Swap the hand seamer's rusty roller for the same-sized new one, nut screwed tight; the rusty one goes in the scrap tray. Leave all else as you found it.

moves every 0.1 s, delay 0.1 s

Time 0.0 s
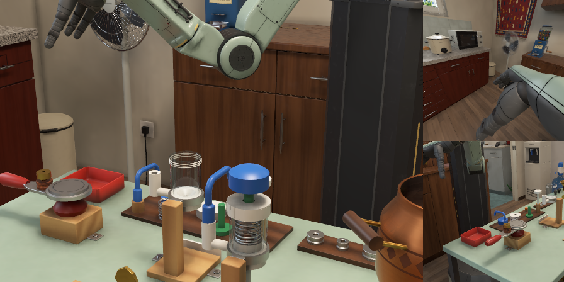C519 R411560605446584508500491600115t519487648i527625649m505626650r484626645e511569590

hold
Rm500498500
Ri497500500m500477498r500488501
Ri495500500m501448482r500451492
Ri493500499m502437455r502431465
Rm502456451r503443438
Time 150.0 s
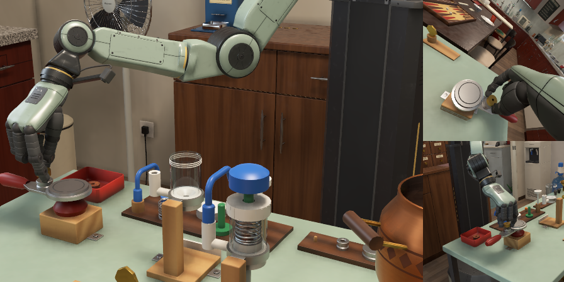C519 R418613529500600499445500416000t504544648i536570650m509552583r486550574e510567587

hold
Rt512508499i494490497m500500501
Rt512509498i493490496r500499501
Rt512509497i492490495
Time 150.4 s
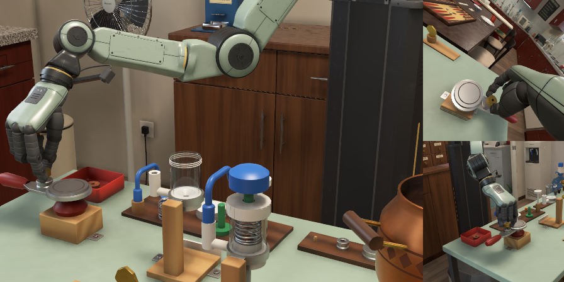C519 R418612529500600499445499416003t508541649i533572651m509552584r486550575e510567587

Rt513510496i493489495r500500501
Rt512512496i494488496
Rt511513496i496486496
Ri497486496
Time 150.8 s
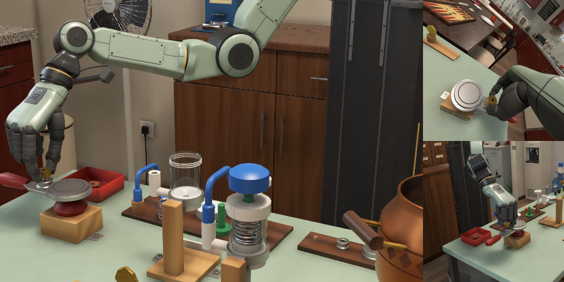C519 R418613529500600499445499416009t517537649i524577651m508552584r486549576e510567587

Rt502498499i498500499
Rt499495499i499503499
Rt499495500i501504500
Rt494497500i505502500
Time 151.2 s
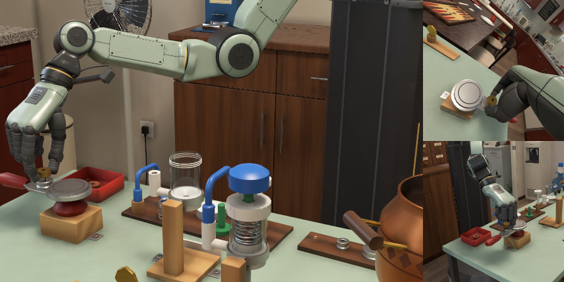C519 R418613529500600499445499416013t520534648i521580650m509552585r486549576e510567587

Rt488502500i511498500
Rt484507500i515493500
Rt486509500i513492500
Rt495509500i505491499
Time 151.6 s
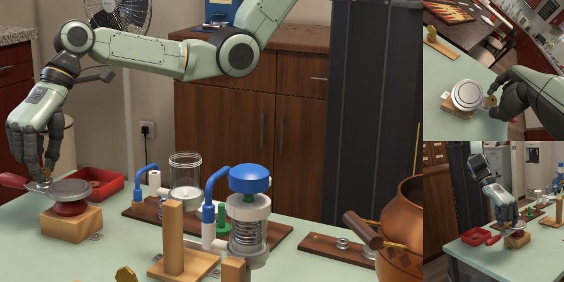C519 R418613529500600499445500416010t505536649i535577651m509552585r486549576e510567587

Rt504511499i497489498m500500501
Rt511513499i493487497
Rt512508500
Ri494491497
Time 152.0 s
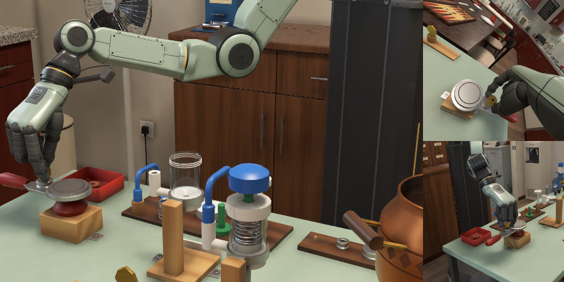C519 R418612529500600499445499416000t504544649i536570651m509552585r486549576e510567587

Rt512507499
Rt512508498i493490496
Rt512509497i493490496
Rt513510496i493489495
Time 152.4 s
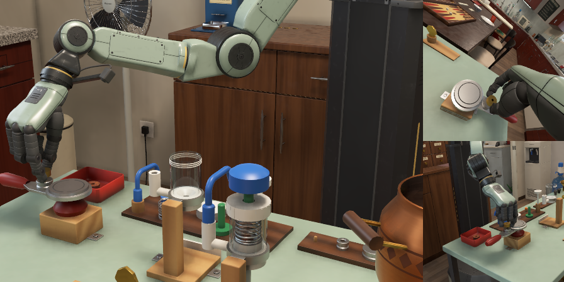C519 R418612529500600499445499416003t509540649i532573651m509552585r486549576e510567587

Rt513511496i494488495
Rt512512496i495487496
Rt510513496i496486496
Rt503499500i496500500
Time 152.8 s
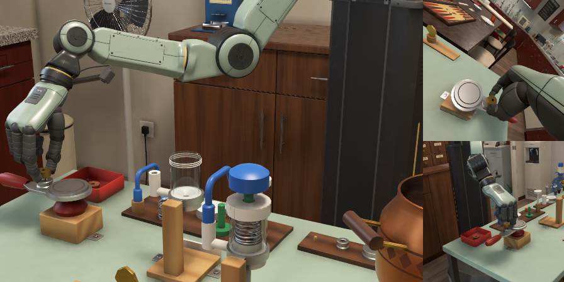C519 R418613529500600499445499416009t517537649i524577651m509552585r486549576e510567587

Rt501496499i498502499
Rt500495499i499504499
Rt498496500i503502500
Rt491500500i509499500
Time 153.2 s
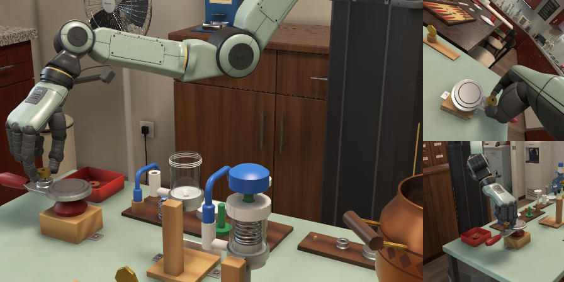C519 R418613529500600499445499416015t519532648i521581651m509552585r486549576e510567587

Rt485505500i514495500
Rt484509500i514492500
Rt491509500i508492500
Rt501510500i500490499
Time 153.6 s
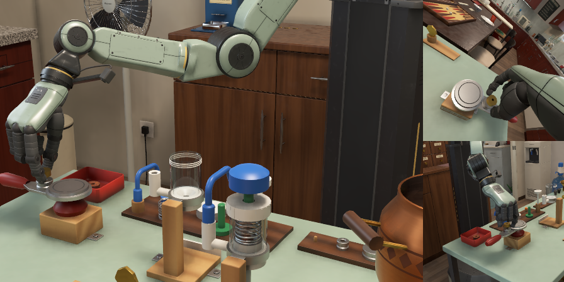C519 R418612529500600499445500416005t501539649i538574651m509552585r486549576e510567587

Rt509512499i494487497
Rt511513499i493487496
Rt511507500i494490497
Rt512507499
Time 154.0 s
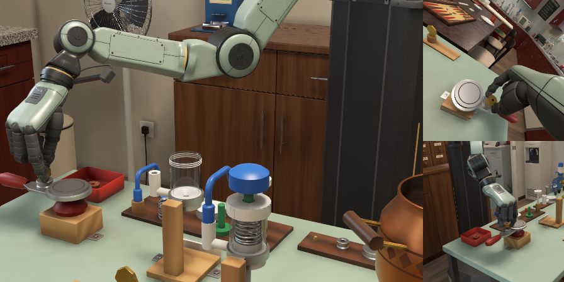C519 R418612529500600499445499416000t504544649i536570651m509552585r486549576e510567587

Rt513507498i494491496
Rt512508497i493490495
Rt513509497i493490495
Rt513510496i493489495
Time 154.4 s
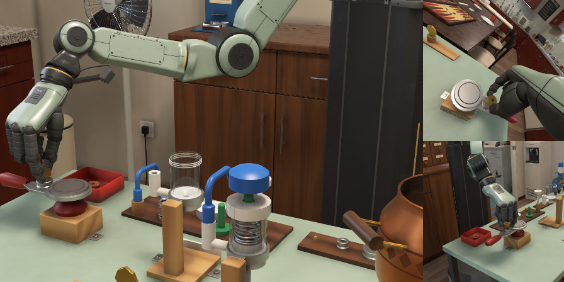C519 R418613529500600499445499416004t510540649i531574651m509552585r486549576e510567587

Rt512512496i494487496
Rt511513496i495486496
hold
Rt502498500i498501500
